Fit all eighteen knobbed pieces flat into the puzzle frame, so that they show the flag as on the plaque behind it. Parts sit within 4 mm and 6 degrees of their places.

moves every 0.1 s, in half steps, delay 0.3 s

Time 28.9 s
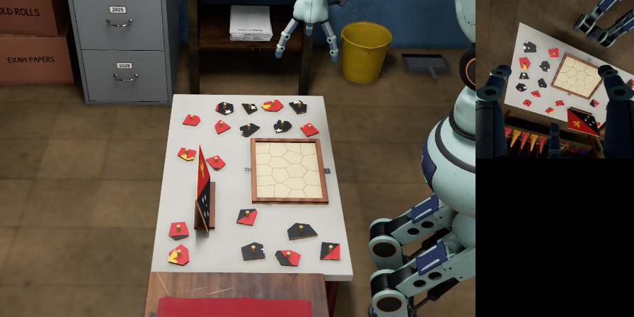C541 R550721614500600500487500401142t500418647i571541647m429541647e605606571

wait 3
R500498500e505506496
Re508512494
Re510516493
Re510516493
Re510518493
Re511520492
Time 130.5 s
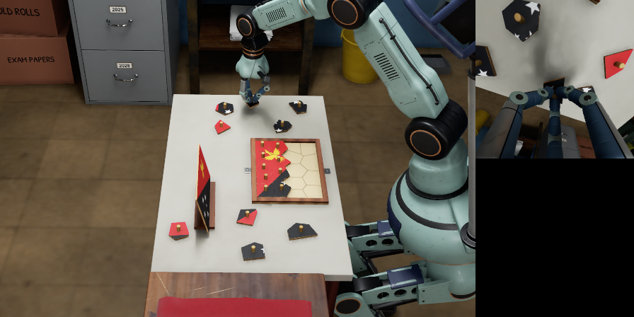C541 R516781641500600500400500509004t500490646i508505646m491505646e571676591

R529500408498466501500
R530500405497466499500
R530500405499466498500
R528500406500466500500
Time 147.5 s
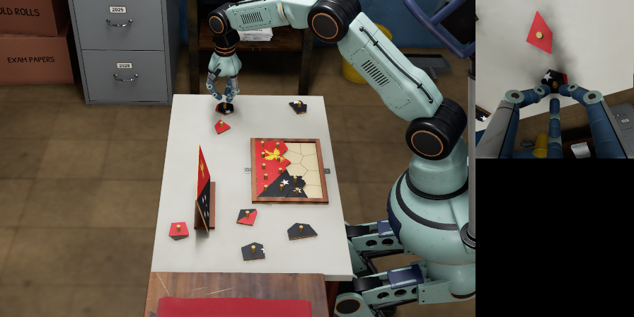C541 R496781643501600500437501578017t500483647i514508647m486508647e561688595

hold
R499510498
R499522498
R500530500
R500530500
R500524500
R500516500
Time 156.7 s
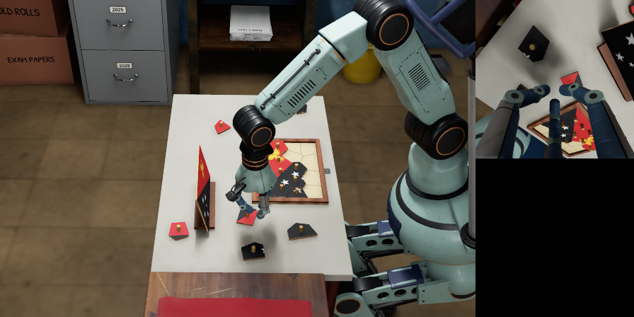C541 R515778520507600501461502592018t500483647i515508646m485509646e577667550

R447502432499486498500
R444500433499486498500
R439500442497484499500
R431500450497484499500
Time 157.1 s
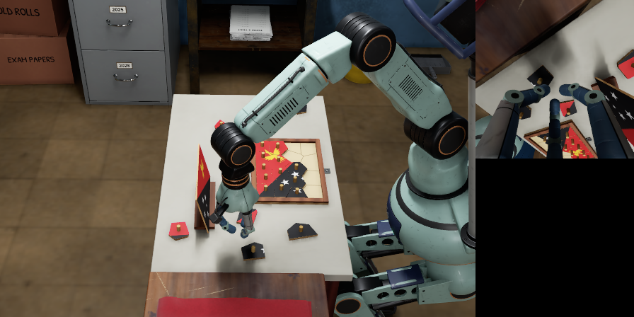C541 R505778505508600501451504587018t500483647i515508646m485509646e568676542

R424502468497486499500
R418502493497486499500
R422500522497484499500
R434500547497484499500
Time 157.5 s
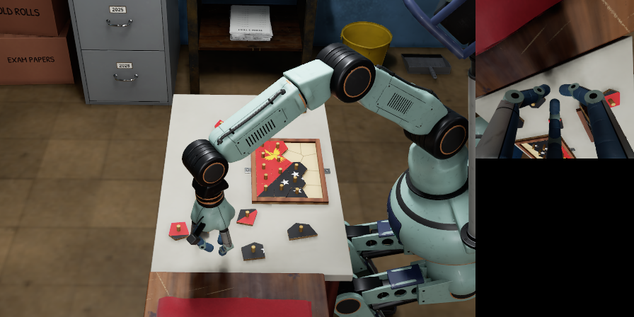C541 R491778492510600501441505581018t500483647i515508646m485509646e557690533

R448500565497484499500
R463500578497486499500
R476500579499486498500
R486500572499488498500
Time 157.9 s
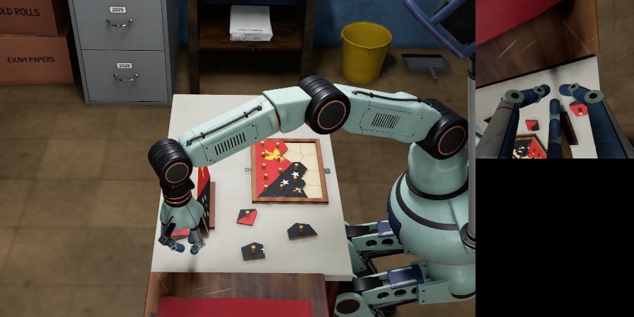C541 R475778495512599500432508573018t500483647i515508646m485509646e547707531

R492506556499490498500
R497512543499492498500
R499514527500494500500
R500512515
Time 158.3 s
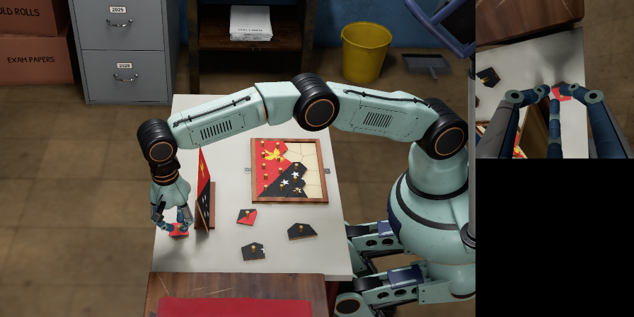C541 R470778511513599500425510566018t500483647i515508646m485509646e544709538

R501508506
hold
hold
hold
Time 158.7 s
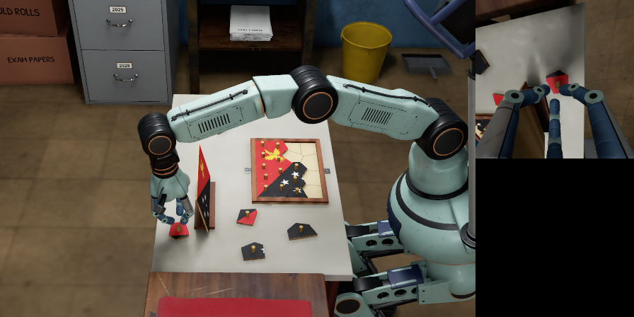C541 R469781518514599500422511562018t500483647i515508646m485509646e544707542

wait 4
R498510501
R498520501
R498528501
R500528500
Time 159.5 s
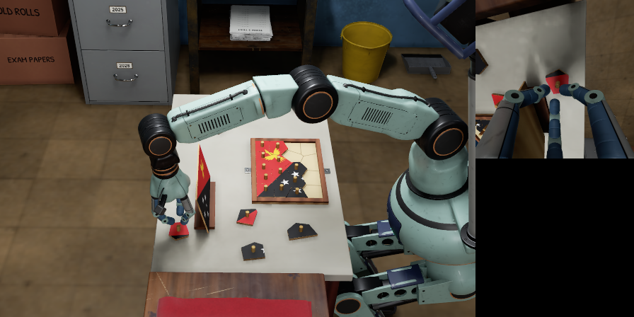C541 R469781518514599500422510562018t500483647i515508646m485509646e544707542

R500524500
R500516500
R500508500
hold
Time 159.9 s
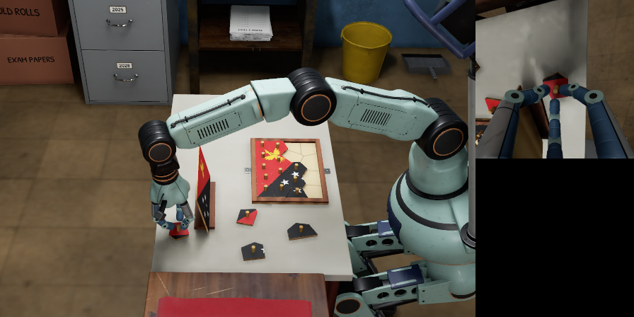C541 R469786518514599500422511562018t500483647i515508646m485509646e543709541

hold
Rt500506500i496498500m504498500
hold
Rt500506500i496498500m504498500
Rt500506500i496498500m504498500
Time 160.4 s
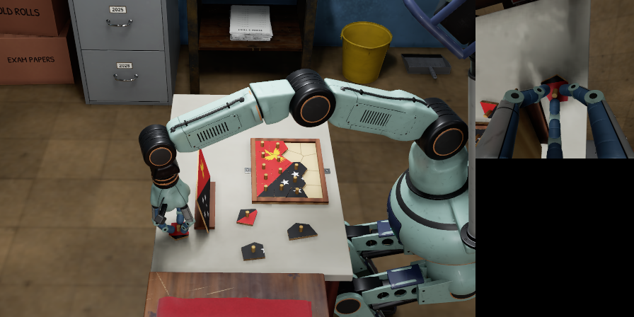C541 R469789518514599500422510562018t500483647i515508646m485509646e543710541

Rt500506500i496498500m504498500
Rt500502499i499499499m501499499
Rt500505496i493496495m507495495
Rt500510493i487492491m513492491
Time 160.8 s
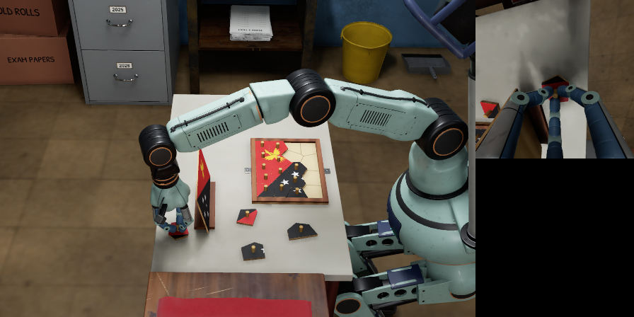C541 R469789518514599500422510562008t500490647i511506647m489507647e543710541

R500498500t500513493i484490490m516491490
R500488500
R499476498i485492491
R500464491
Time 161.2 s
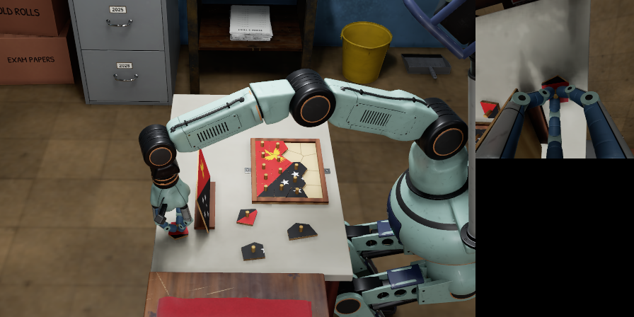C541 R469789518514599500422510562004t500492646i510506646m490506646e543710541

R501458482500496500500
R504462465500494500500
R507474448500492500500
R518486433500488500500
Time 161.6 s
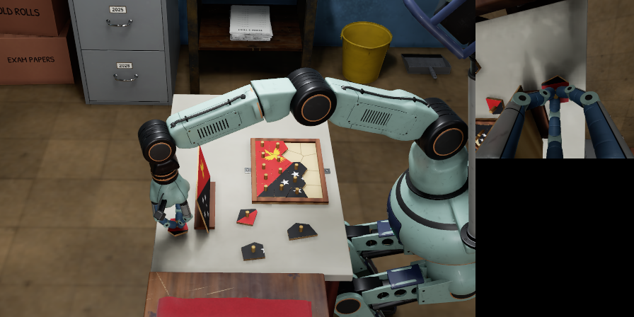C541 R469784518514599500422510562004t500492646i510505646m491506646e543709541

R531496427500486500500
R547500435500486500500
R565500449500486500500
R576498474500486500500
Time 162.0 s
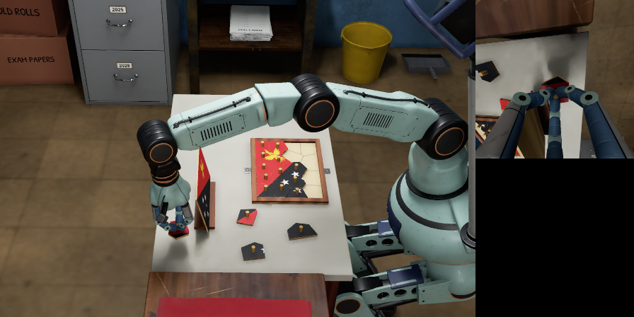C541 R471778507513599501418510557004t500492646i510506646m491506646e544710536

R581500499500486500500
R576500527498486501500
R570498548498486501500
R563498562499486498500
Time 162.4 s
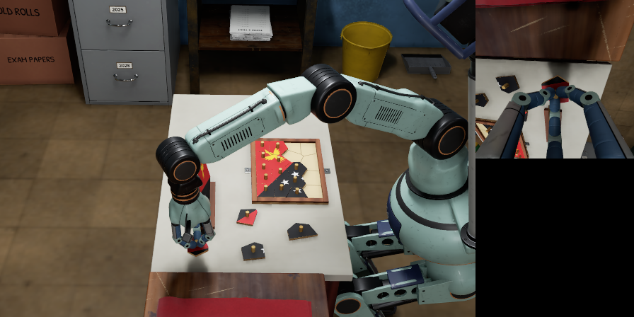C541 R484778496513599503413510548004t500492646i510506646m491506646e552697532

R556500567501486497500
R552500571502486499500
R550500572500486500500
R546500573499486498500
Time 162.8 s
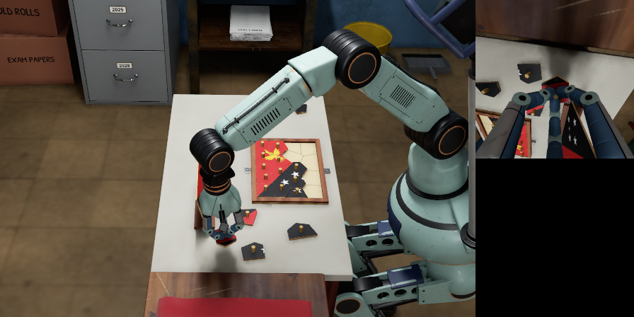C541 R499778505512599503408509538004t500492646i509506646m491506646e563681540

R544498574501484497500
R543498575502486499500
R543500575502486499500
R543500575502486499500
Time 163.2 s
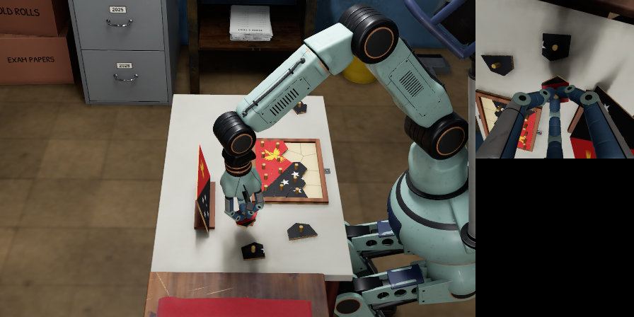C541 R510778521511599504404510528004t500492646i509506646m491506646e572671548

R541498576502486499500
R539498577502486499500
R539500577502486499500
R540500579502486499500
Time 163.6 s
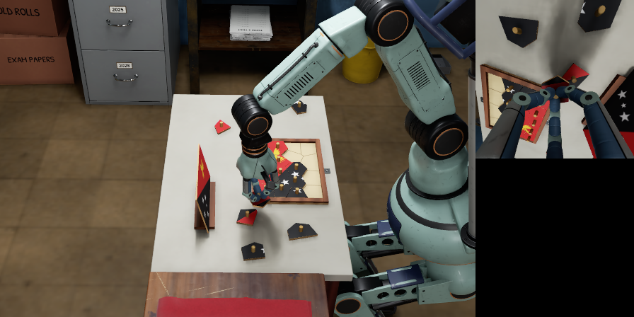C541 R519778535511599506402510519004t500492646i509506646m491506646e580665555

R540500579500484500500
R537500578502484499500
R537498578502486499500
R535498578502486499500
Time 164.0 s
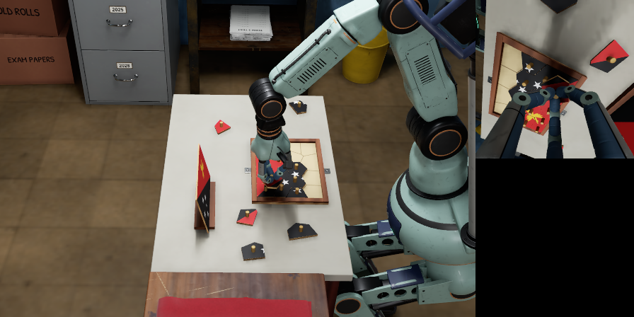C541 R528778554510599507401510507004t500492646i509506646m491506646e589661560

R534500577501486497500
R531500569501488497500i484492491m516493491
R527502560502490499500
R521508546502492499500
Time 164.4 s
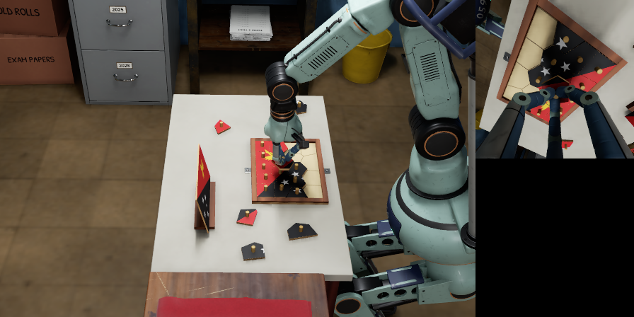C541 R536778569509599508401510497004t500492646i509506646m491506646e596658562

R515516533502494499500
R509524520502496499500
R504528509
R502524504
